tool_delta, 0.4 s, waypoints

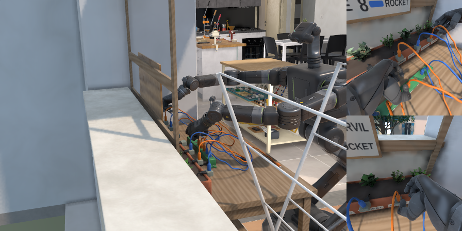R -54 553 1992, -18 81 -55, -97 -6 22, 12, tips 17 28 106, 18 66 108, 6 43 74, -10 41 66, -21 39 62. L 98 602 1729, 14 82 55, 99 -7 -14, 13, tips 17 -26 106, 17 -66 107, 7 -44 74, -10 -41 65, -21 -39 59. Base. Camera 685, -1 27 96, 100 4 0

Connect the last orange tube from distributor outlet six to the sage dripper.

R451451447501465487501t499500501i500500500m500500500r500500501l500500498 L504554435500466489498t501498500i500500500m500501500r500501501l501499499 B500500500
